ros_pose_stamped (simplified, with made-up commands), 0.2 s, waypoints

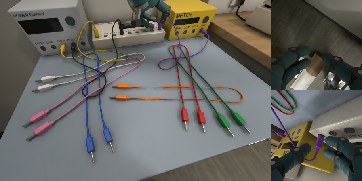R 585 -205 81, 34 -65 -68, 66 68 -31, 21, tips 0 -18 145, 12 22 148, -12 18 147. L 449 424 239, 13 31 -94, 53 -82 -20, 18, tips 0 18 146, 12 -18 147, -12 -17 147. Base. Head -15 52. Camera 181 -19 236, 59 -15 -79, -25 -97 0
right_pose: {position: {x: 0.5847, y: -0.2052, z: 0.0812}, orientation: {x: 0.291, y: 0.869, z: -0.277, w: 0.288}}
right_gripper: {position: 0.0209}
right_thumb: {thumb_x: 0.0000, thumb_y: -0.0180, thumb_z: 0.1452}
right_index: {index_x: 0.0115, index_y: 0.0223, index_z: 0.1478}
right_middle: {middle_x: -0.0115, middle_y: 0.0177, middle_z: 0.1469}
left_pose: {position: {x: 0.4494, y: 0.4240, z: 0.2393}, orientation: {x: -0.948, y: -0.266, z: -0.108, w: 0.134}}
left_gripper: {position: 0.0184}
left_thumb: {thumb_x: 0.0000, thumb_y: 0.0183, thumb_z: 0.1459}
left_index: {index_x: 0.0115, index_y: -0.0175, index_z: 0.1470}
left_middle: {middle_x: -0.0115, middle_y: -0.0169, middle_z: 0.1465}
base: {forward: 0.0000, left: 0.0000, turn_left: 0.000}
head: {pan: -0.254, tilt: 0.913}

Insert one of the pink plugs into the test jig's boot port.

right_pose: {position: {x: 0.5732, y: -0.1871, z: 0.0968}, orientation: {x: 0.425, y: 0.840, z: -0.220, w: 0.256}}
right_gripper: {position: 0.0194}
right_thumb: {thumb_x: 0.0000, thumb_y: -0.0173, thumb_z: 0.1445}
right_index: {index_x: 0.0115, index_y: 0.0186, index_z: 0.1473}
right_middle: {middle_x: -0.0115, middle_y: 0.0184, middle_z: 0.1470}
left_pose: {position: {x: 0.4491, y: 0.4240, z: 0.2390}, orientation: {x: -0.948, y: -0.266, z: -0.108, w: 0.133}}
left_gripper: {position: 0.0188}
left_thumb: {thumb_x: 0.0000, thumb_y: 0.0181, thumb_z: 0.1459}
left_index: {index_x: 0.0115, index_y: -0.0182, index_z: 0.1469}
left_middle: {middle_x: -0.0115, middle_y: -0.0178, middle_z: 0.1467}
base: {forward: 0.0000, left: 0.0001, turn_left: 0.000}
head: {pan: -0.251, tilt: 0.912}
